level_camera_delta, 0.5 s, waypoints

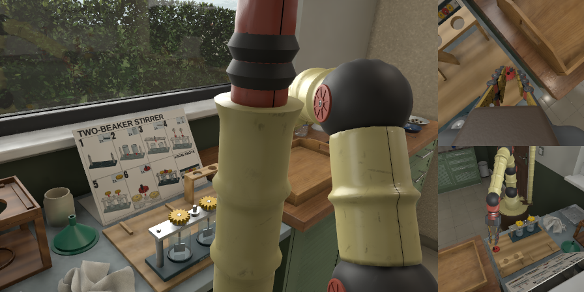R 126 499 889, -4 91 41, 100 0 9, 25. Base. Camera 601, 1 38 93, 100 -4 0

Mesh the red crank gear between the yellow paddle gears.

R498544520501500500500 B500500500
